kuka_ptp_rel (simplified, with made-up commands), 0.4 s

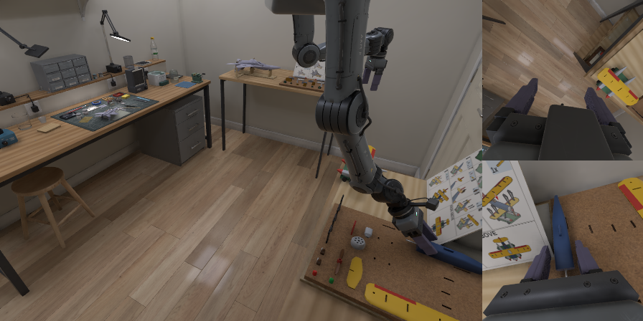R joints 1 15 -42 48 39 -19 -123, 412 -342 888, 65 -40 -65, -53 -85 -1, 49. L joints 6 8 8 96 29 -105 -37, 448 383 1144, 0 0 -100, 0 -100 0, 94. Torso joints 786. Base. Camera -165 -885 1534, 1 84 -55, 100 0 1

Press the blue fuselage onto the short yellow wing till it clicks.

R: PTP_REL {A1 -3.03, A2 3.84, A3 0.07, A4 10.53, A5 1.28, A6 -5.22, A7 -3.01}
